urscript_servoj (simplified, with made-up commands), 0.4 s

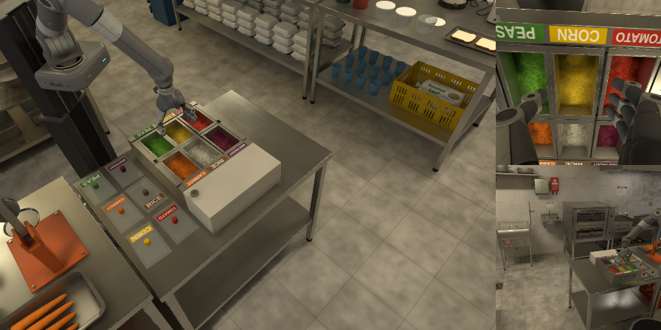R joints 38 43 33 114 -51 41 -42, 542 -83 957, 0 0 -100, 57 82 0, 114, tips 0 -69 176, 30 68 178, 0 68 178, -30 67 178. Torso joints 891. Base. Camera 1140 -1083 1929, -18 63 -75, 97 22 -5
servoj([0.6564, 0.7502, 0.5845, 1.9905, -0.8964, 0.7131, -0.7399])
rq_move(64)
set_thumb([0.000, -0.069, 0.176])
set_index([0.030, 0.068, 0.178])
set_middle([0.000, 0.068, 0.178])
set_ring([-0.030, 0.067, 0.178])
set_torso([0.891])
set_base([0.000, 0.000, 0.0000])

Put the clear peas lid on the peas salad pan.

servoj([0.6659, 0.7438, 0.5952, 1.9921, -0.8880, 0.7179, -0.7499])
rq_move(65)
set_middle([0.000, 0.067, 0.178])
set_ring([-0.030, 0.068, 0.178])
set_base([0.000, 0.000, -0.0003])
